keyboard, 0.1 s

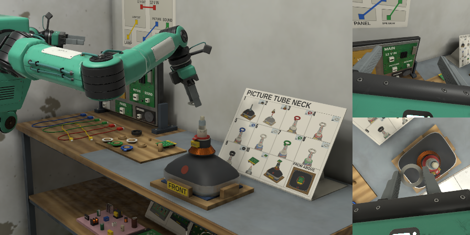R 60 360 1619, 34 94 9, 24 1 -97, 43. L -402 239 2256, 99 10 13, 13 2 -99, 110. Base. Camera 637, 0 25 97, 100 0 0

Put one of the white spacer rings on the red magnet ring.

R> d6 f4 s12 x10
